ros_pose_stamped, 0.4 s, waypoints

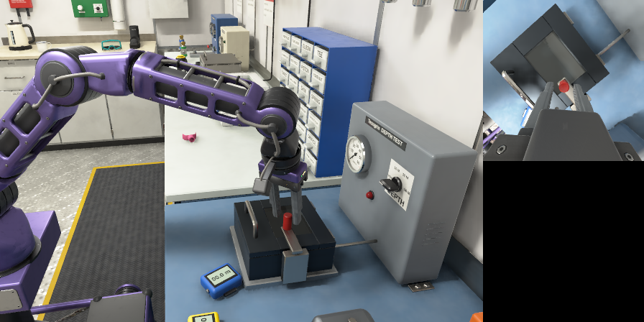R 636 -145 138, 18 19 -96, 71 -71 -1, 34. Camera 433 -722 567, 17 88 -45, 98 -19 0
pose: {position: {x: 0.6363, y: -0.1455, z: 0.1380}, orientation: {x: -0.916, y: -0.379, z: -0.121, w: 0.055}}
gripper: {position: 0.0341}

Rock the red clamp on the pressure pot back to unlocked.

pose: {position: {x: 0.6399, y: -0.1421, z: 0.1167}, orientation: {x: -0.916, y: -0.379, z: -0.121, w: 0.054}}
